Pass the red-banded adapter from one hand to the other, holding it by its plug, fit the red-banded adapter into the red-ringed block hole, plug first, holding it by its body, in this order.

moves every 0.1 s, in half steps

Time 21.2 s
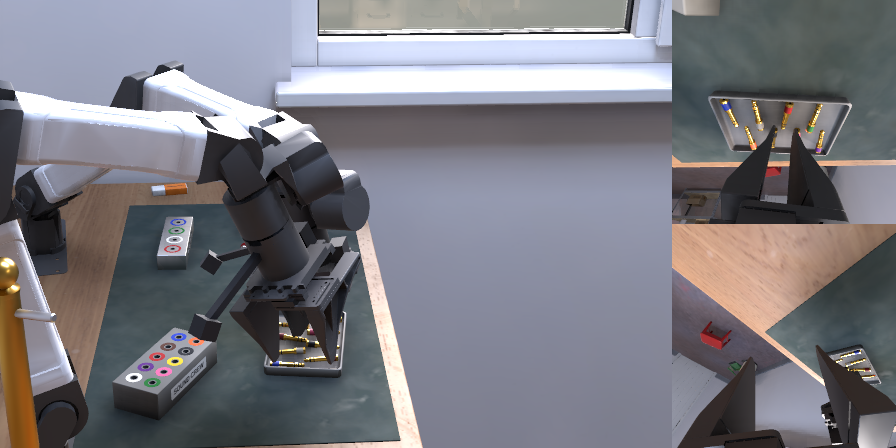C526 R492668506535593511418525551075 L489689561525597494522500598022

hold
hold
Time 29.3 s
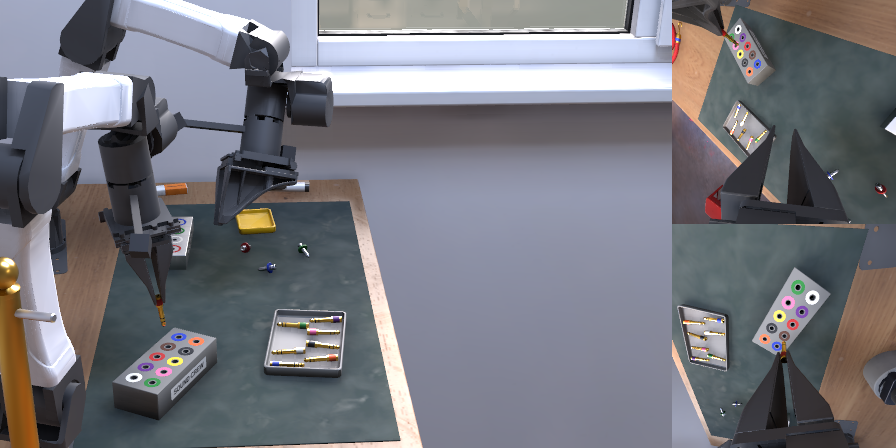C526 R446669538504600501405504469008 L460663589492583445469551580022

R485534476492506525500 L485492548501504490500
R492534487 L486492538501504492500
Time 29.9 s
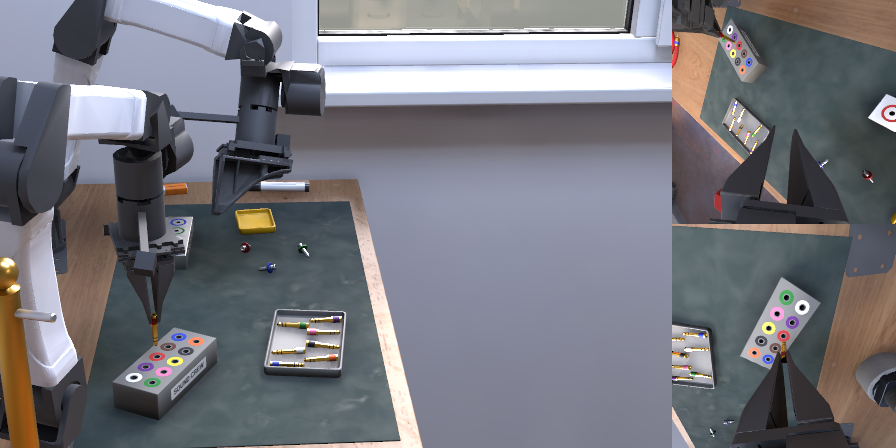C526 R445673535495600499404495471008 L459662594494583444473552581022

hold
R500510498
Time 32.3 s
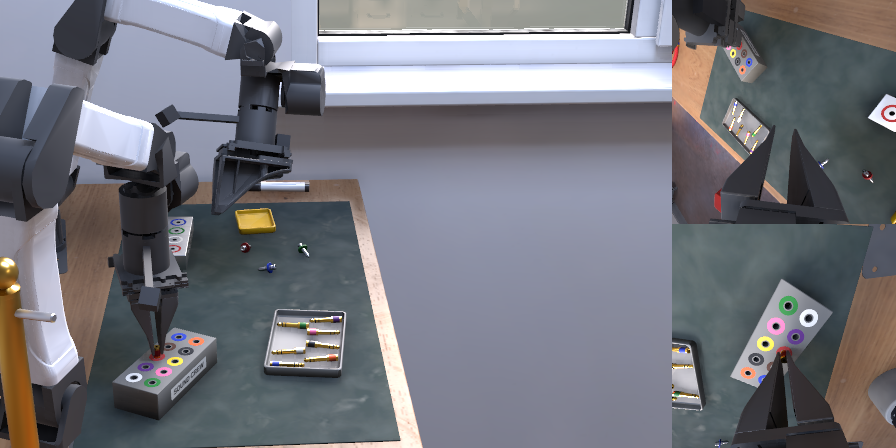C526 R445684535494600498404494471008 L459662594494583444473552581022

hold
hold
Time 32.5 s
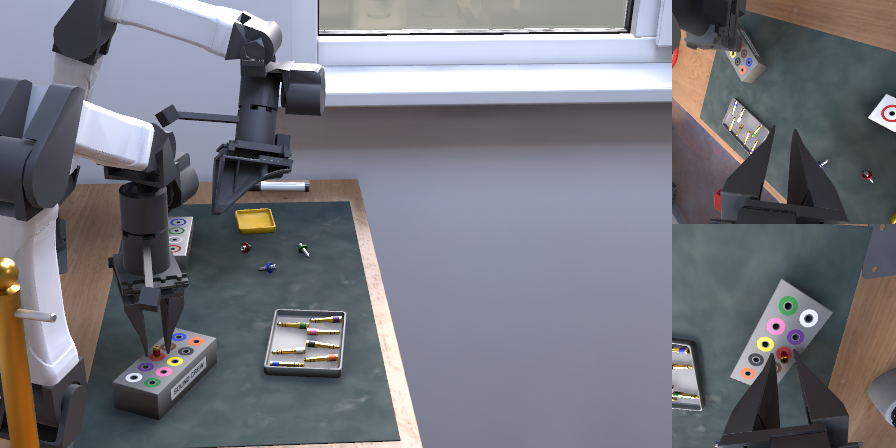C526 R445684535494600498404494471024 L459662594494583444473552581022

hold
R496504497
R498478498500500500500
R498448498504502499500
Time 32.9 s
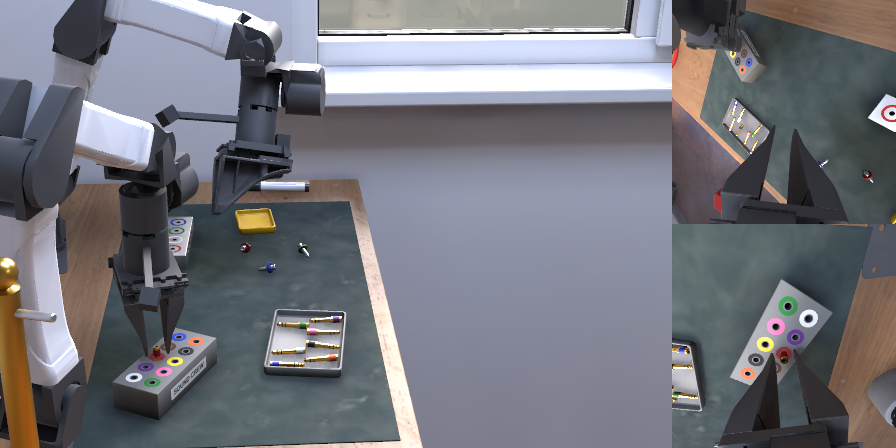C526 R445684534494600497404494471024 L459662594494583444473552581022

R500426502514510498500
R499420504525520498500
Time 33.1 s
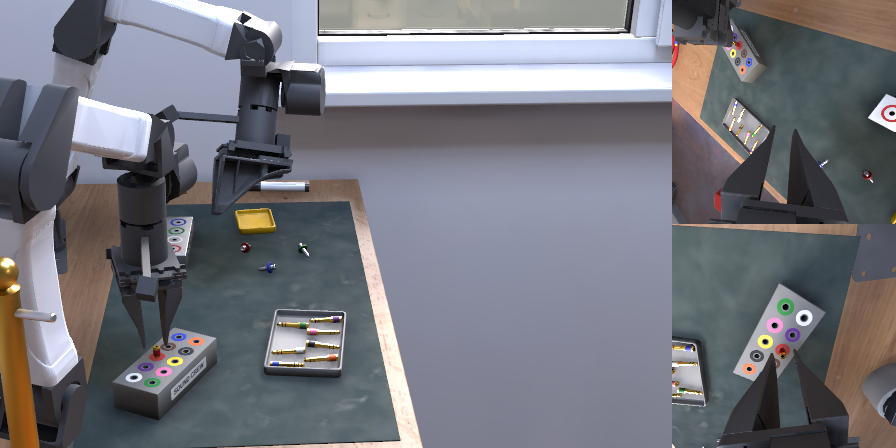C526 R445679534494600499404494473024 L459662594494583444473552581022

R498434502531528498500
R496452497531532498500
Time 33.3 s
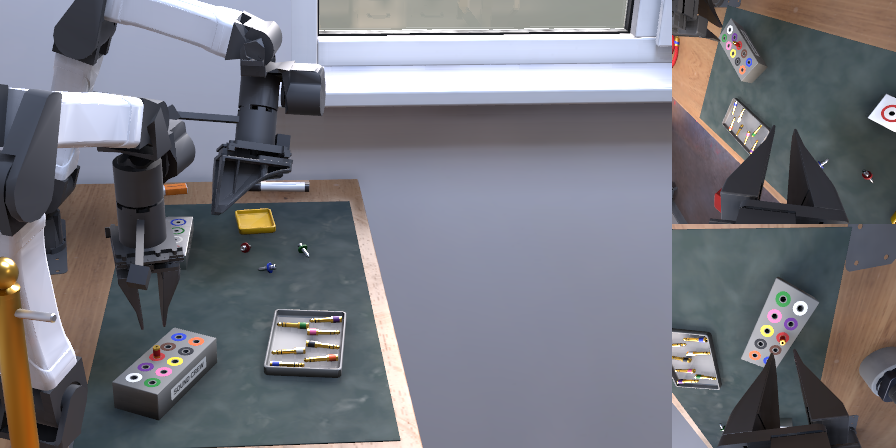C526 R445673534495600508402497479024 L459662594494583444473552581022

R497460495529532498500
R495462493527530498500
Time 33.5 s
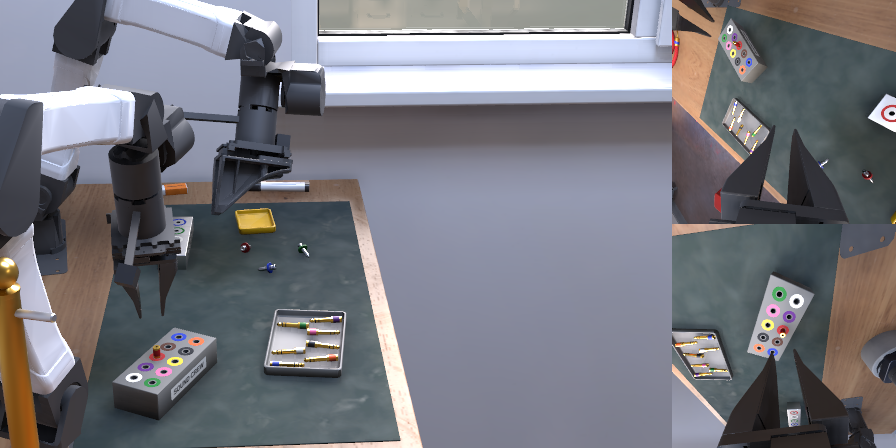C526 R445669534497599517401499488024 L459662594494583444473552581022

R492470487520524501500
R490476482514518502500
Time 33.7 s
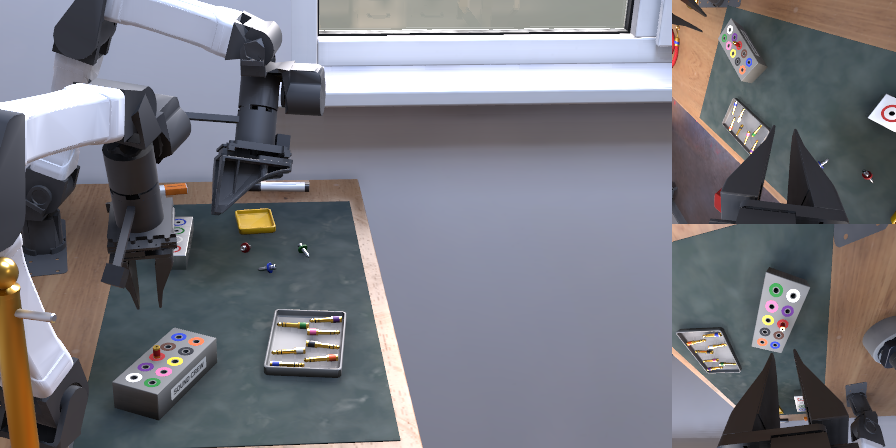C526 R444667534499597522400500494024 L459662594494583444473552581022

R492486485508512503500
hold
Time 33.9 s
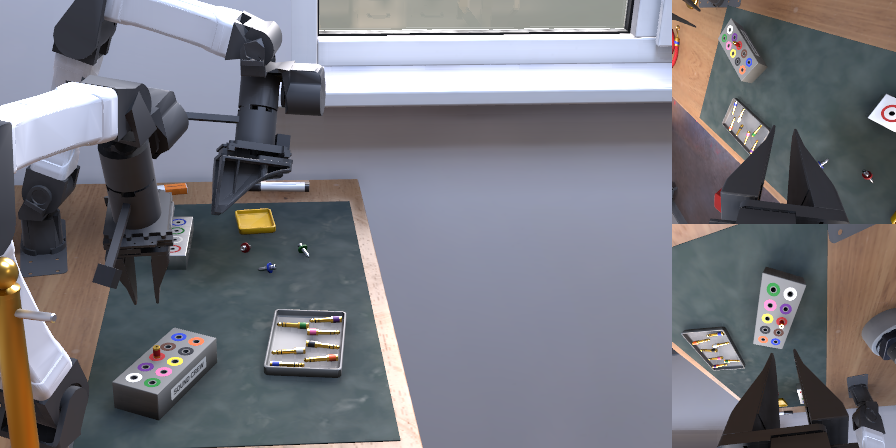C526 R444664533500596527400500499024 L459662594494583444473552581022

R495502491500504502500
hold
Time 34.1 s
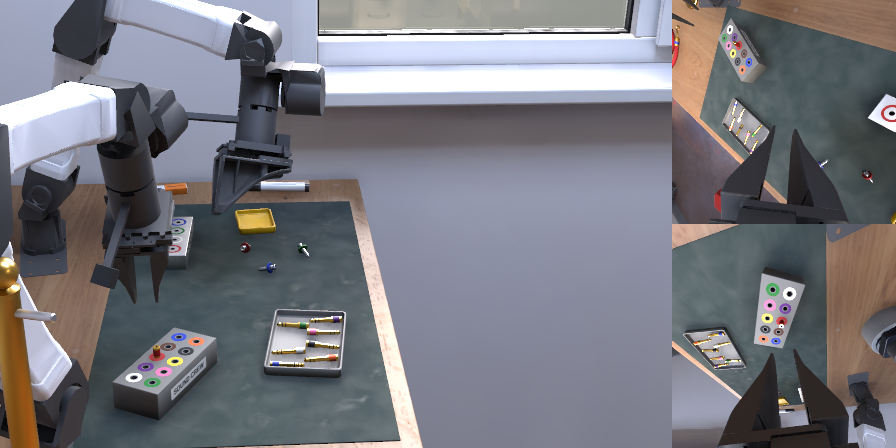C526 R444664533500596527400500500024 L459662594494583444473552581022

R495502493
hold
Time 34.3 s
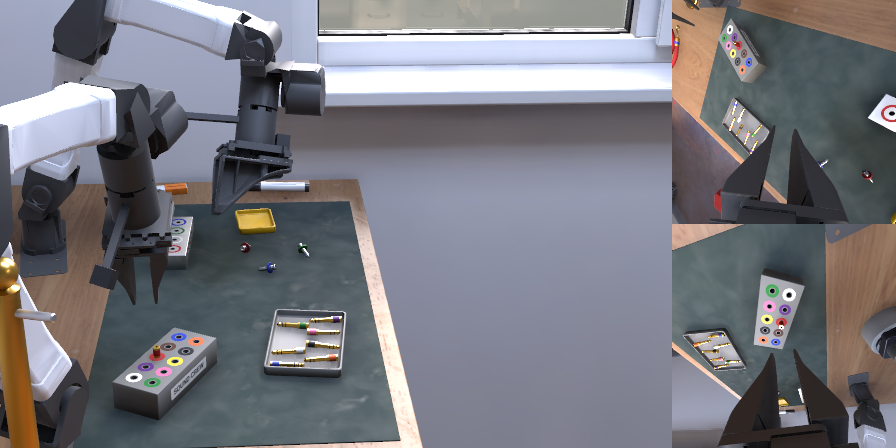C526 R444664533500596527400500500024 L459662594494583444473552581022

hold
hold
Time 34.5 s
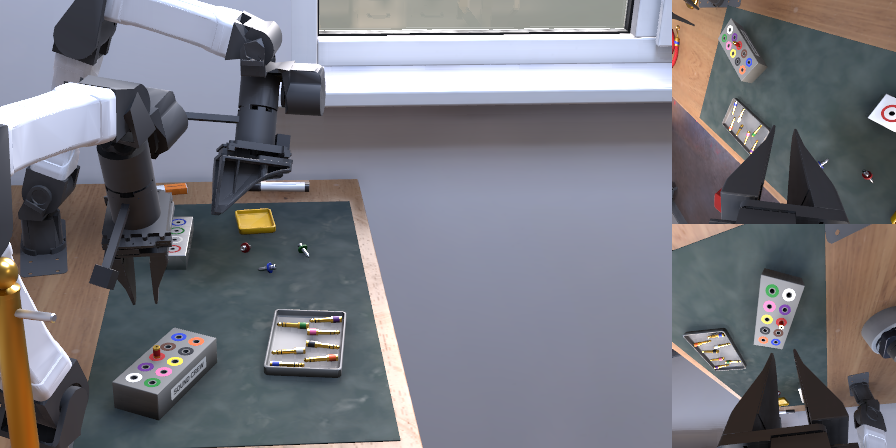C526 R444664533500596527400500500024 L459662594494583444473552581022

hold
hold
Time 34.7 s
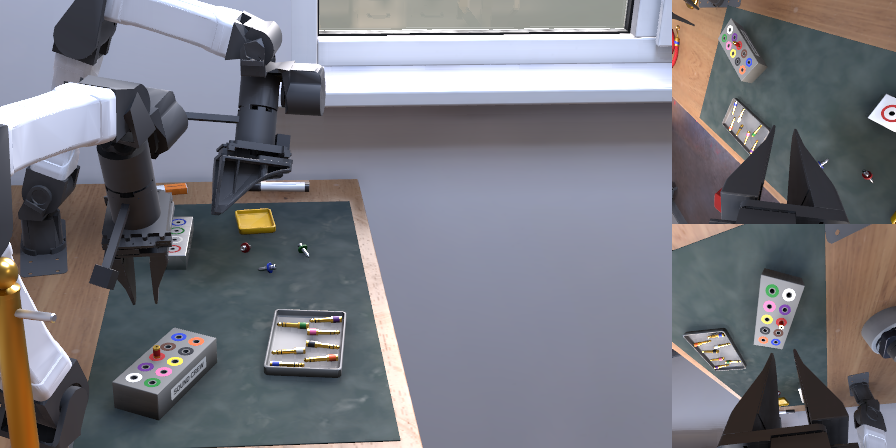C526 R444664533500596527400500500024 L459662594494583444473552581022

hold
